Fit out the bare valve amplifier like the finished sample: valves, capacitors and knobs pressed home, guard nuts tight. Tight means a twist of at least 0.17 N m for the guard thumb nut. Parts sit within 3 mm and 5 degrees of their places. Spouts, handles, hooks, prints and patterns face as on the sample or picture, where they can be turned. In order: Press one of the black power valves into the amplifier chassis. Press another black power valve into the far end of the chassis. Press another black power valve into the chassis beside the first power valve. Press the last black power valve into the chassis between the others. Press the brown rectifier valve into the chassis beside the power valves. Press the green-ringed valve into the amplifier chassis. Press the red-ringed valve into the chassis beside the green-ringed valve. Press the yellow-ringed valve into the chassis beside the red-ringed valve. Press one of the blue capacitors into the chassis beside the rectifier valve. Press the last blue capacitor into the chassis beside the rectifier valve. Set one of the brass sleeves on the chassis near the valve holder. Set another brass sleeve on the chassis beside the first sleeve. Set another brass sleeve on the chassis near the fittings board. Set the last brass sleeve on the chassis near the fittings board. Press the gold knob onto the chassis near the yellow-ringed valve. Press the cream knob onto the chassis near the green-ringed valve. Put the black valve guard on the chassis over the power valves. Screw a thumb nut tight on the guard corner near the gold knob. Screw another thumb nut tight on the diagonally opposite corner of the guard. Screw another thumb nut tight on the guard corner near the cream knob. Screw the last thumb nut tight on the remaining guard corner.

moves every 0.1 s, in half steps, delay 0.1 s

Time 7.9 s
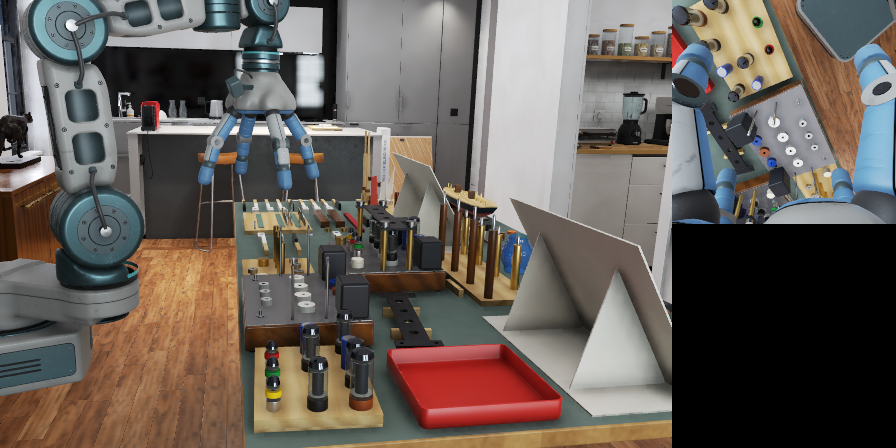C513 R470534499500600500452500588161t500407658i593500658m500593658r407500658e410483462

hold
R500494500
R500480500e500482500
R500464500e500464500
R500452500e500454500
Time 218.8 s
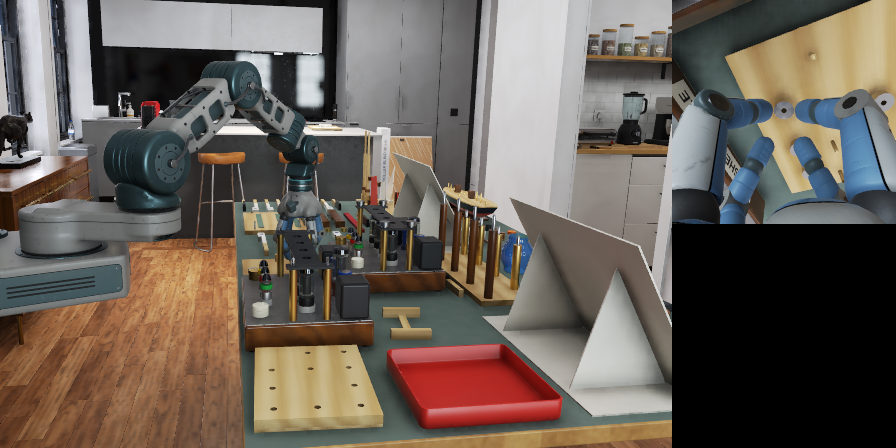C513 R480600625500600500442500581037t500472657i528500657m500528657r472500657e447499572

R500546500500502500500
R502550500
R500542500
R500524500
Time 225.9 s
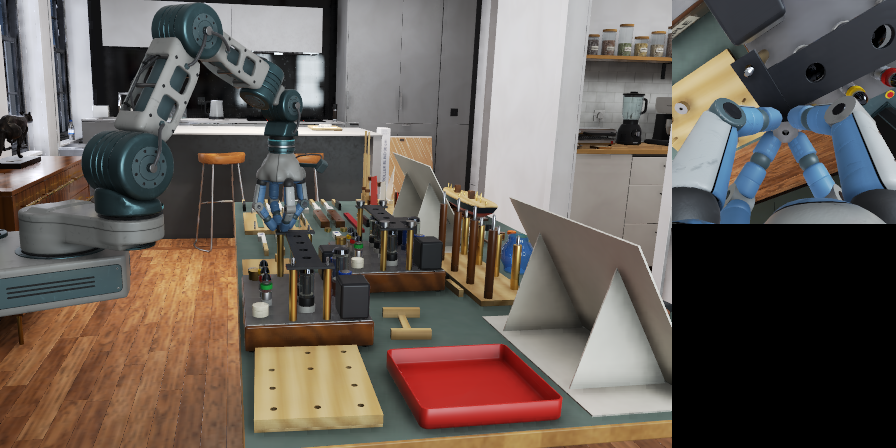C513 R471574589500600500409500459017t500484657i518500657m500519657r483500656e434476536

R500502500500584500500i468501478m501466477r531501479e499502498
R502502499500604500500
R500502498500608500500
R500502498500608500500
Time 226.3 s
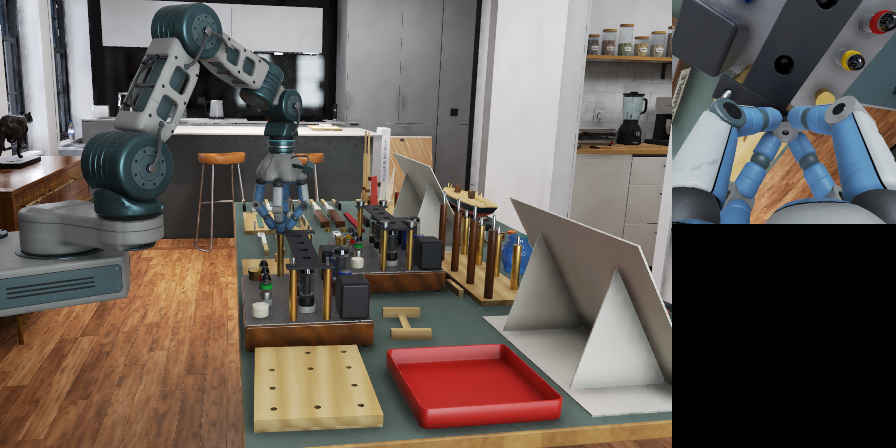C513 R471574589500600500401500516017t500484657i518500656m500519657r483500656e433477536

R500502498500608500500
R500502498500610502500
R500502500500608502500e502502500
R500502500500608500500
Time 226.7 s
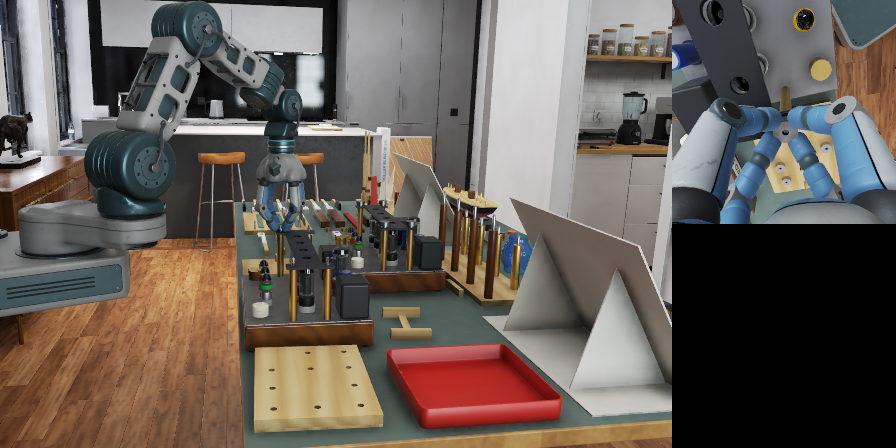C513 R471574589500600500442500582017t500484657i518500656m500519657r483500656e433476537

R500502500500608500500
R500502500500608500500
R500502500500608500500
R500502500500608500500
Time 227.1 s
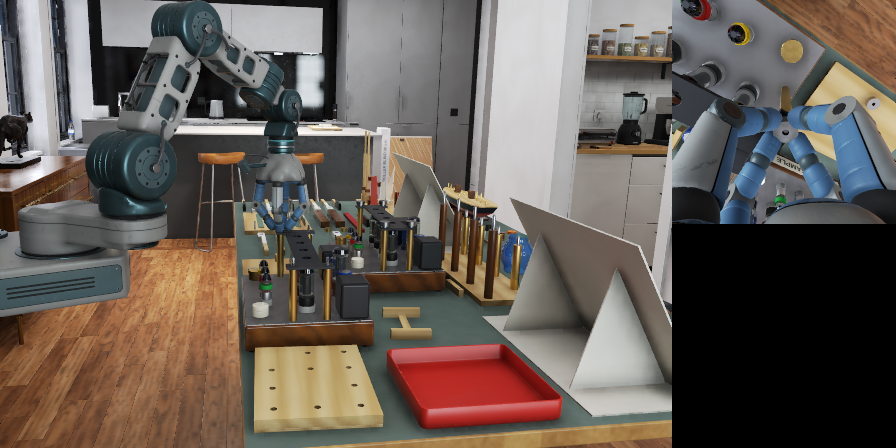C513 R471574588500600500517500599017t500484657i518500656m500519657r483500656e433475537

R500502500500608500500e500504498
R500502500500608500500i468501479m501466477r531501479
R500502500500608500500i468501479m501466477r531501479
R500502502500608500500t500520489i468501478m501466477r531501479
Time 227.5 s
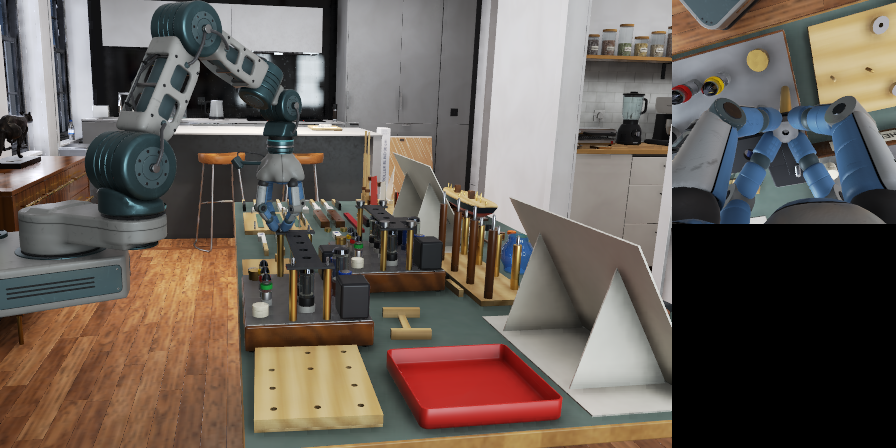C513 R471574588500600500582500557017t500484657i518500656m500519657r483500656e433476537

R500502502500608500500i468501479m501466477r531501479
R500502502500606500500i468501479m501466477r531501479
R500502502500606500500i468501479m501466477r531501479
R500502502500608500500i468501479m501466477r531501479
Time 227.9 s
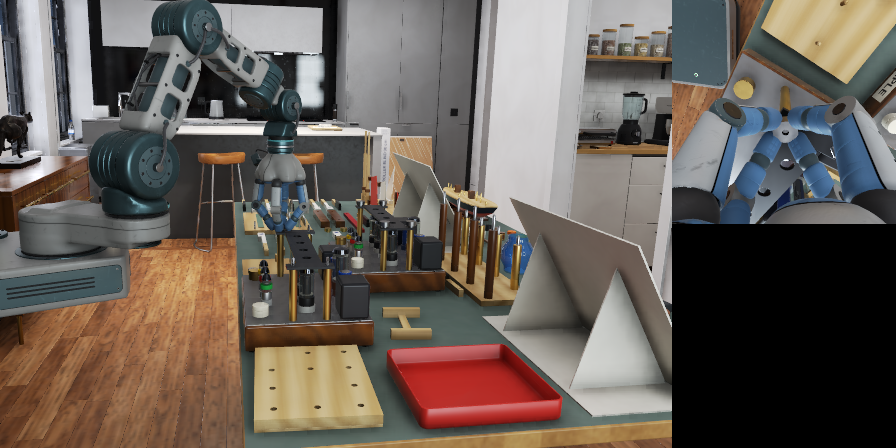C513 R470574589500600500598500482017t500484657i518500656m500519657r483500656e433475537

R501502502500608500500i468501479m501466477r531501479e500502498
R501502502500608500500i468501479m501466477r531501479
R502502500500608498500i468501479m501466477r531501479
R502502500500608500500i468501479m501466477r531501479
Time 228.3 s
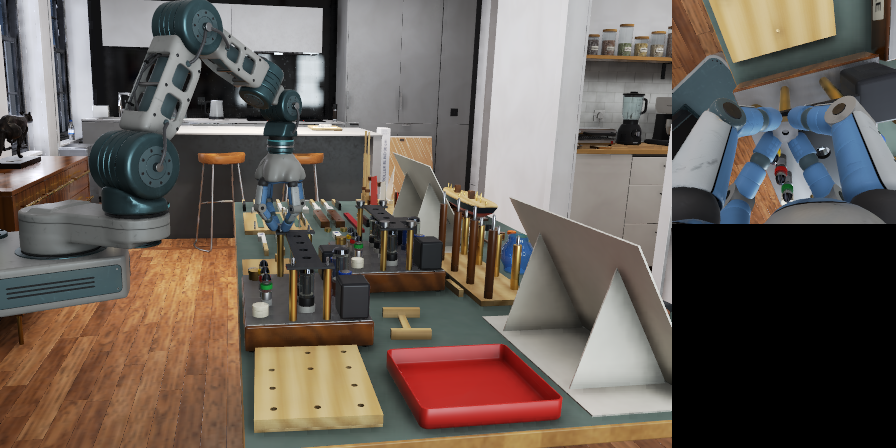C513 R471574589500600500557500418017t500484657i518500656m500519657r483500656e433475538

R502502500500608500500i468501479m501466477r531501479
R502502500500608500500i468501479m501466477r531501479
R502502500500600500500i468501479m501466477r531501479
R502502500500564500500i468501479m502466477r531501479
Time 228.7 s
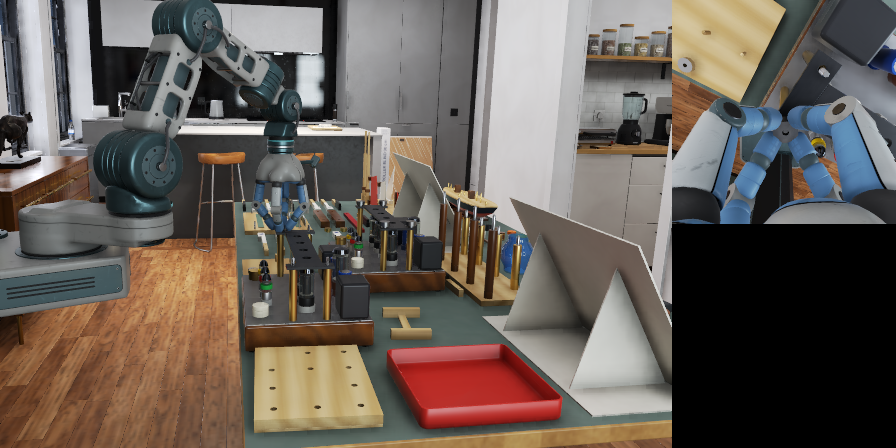C513 R471574589500600500482500402017t500484657i518500656m500519657r483500656e433474538

Ri468501479m502466477r531501479
Ri468501479m502466477r531501479
Ri468501479m502466477r531501479
Rt500515492i475501485m501473484r524501485
Rt500505498i491500496m500490496r509500496
Rt500499500i501500500m500501500r499500500
Rt500497500i503500500m500503500r497500500
Rt500495500i505500500m500505500r495500500
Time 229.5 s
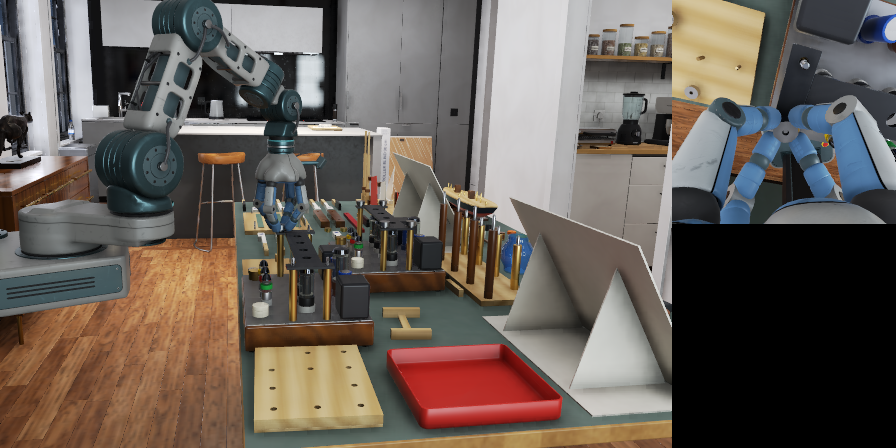C513 R471574589500600500463500407020t500482657i520500657m500521657r481500657e433473539

R500502500t500491500i507500500m500507500r493500500
Rt500493500i505500500m500505500
Rm500501500
R500498500500492500500
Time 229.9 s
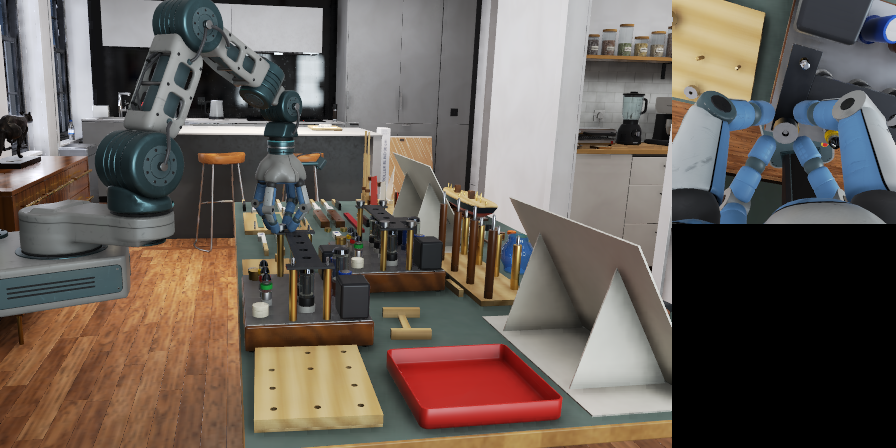C513 R471574589500600500464500407035t500474657i526500657m500527657r474500657e433473539

R500498500500454500500m500499500
R500498500500414500500e501506494
R500498500500392500500
R500500498500388500500
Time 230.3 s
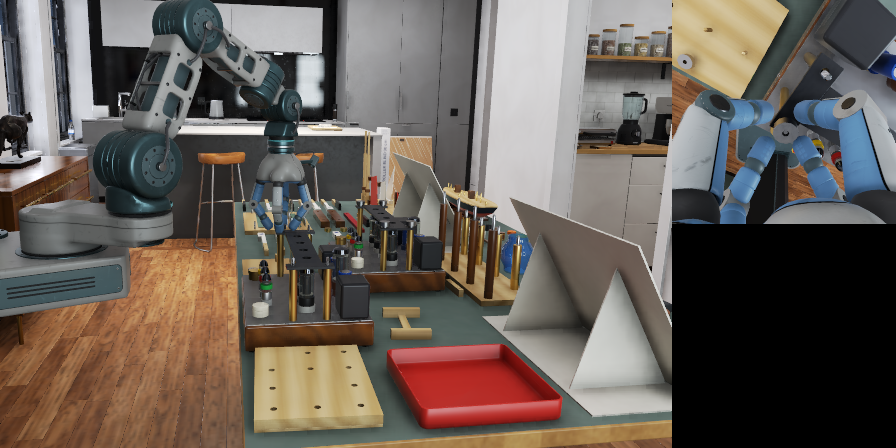C513 R471574589500600500505500400034t500473657i527500657m500526657r474500657e433474538

R500500500500388500500
R500500500500388500500
R500498500500388500500
R500498500500388500500
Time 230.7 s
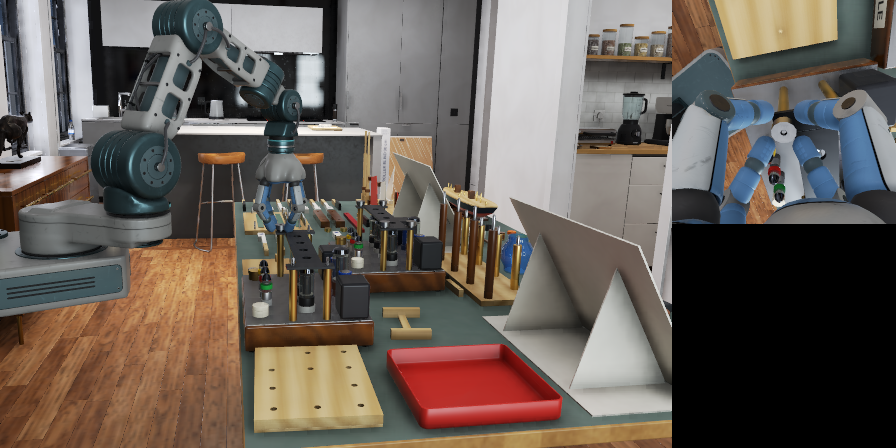C513 R471574589500600500577500436034t500473657i527500657m500526657r474500657e433474538

R500500500500388500500
R500500500500386500500e501506496
R500500500500386500500
R500500500500388500500
